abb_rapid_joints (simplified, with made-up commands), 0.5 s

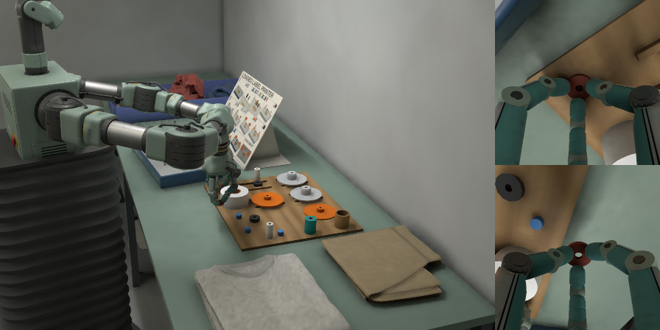R joints 87 60 -95 114 -126 100 44, 441 -315 88, 0 0 -100, -93 37 0, 17, tips 0 -14 145, 17 8 145, -15 8 145. L joints 77 -10 -88 52 -135 103 14, 548 -106 25, 0 0 -100, 96 -26 0, 18, tips 0 19 145, 16 -9 145, -12 -7 145. Torso joints 369. Base. Camera -253 -1710 866, 45 80 -40, 87 -49 0
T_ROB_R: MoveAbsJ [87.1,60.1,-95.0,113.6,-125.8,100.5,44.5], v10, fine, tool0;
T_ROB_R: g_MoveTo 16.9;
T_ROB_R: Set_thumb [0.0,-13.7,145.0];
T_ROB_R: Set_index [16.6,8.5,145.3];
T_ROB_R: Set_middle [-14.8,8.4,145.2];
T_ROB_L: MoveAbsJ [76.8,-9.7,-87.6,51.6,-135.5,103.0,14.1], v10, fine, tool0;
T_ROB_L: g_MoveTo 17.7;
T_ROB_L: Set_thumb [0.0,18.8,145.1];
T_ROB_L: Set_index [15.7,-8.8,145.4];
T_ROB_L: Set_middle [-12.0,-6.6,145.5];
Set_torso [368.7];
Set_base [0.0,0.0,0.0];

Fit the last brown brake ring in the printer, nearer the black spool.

T_ROB_R: MoveAbsJ [87.1,60.2,-95.0,113.7,-125.8,100.5,44.5], v10, fine, tool0;
T_ROB_R: g_MoveTo 2.0;
T_ROB_R: Set_thumb [0.0,-6.6,142.1];
T_ROB_R: Set_index [6.2,3.5,140.2];
T_ROB_R: Set_middle [-5.4,3.1,140.0];
T_ROB_L: MoveAbsJ [78.0,-8.9,-87.2,53.3,-134.8,104.1,14.3], v20, fine, tool0;
T_ROB_L: g_MoveTo 2.8;
T_ROB_L: Set_thumb [0.0,11.8,142.1];
T_ROB_L: Set_index [4.6,-2.8,140.4];
T_ROB_L: Set_middle [-1.0,-0.4,139.4];
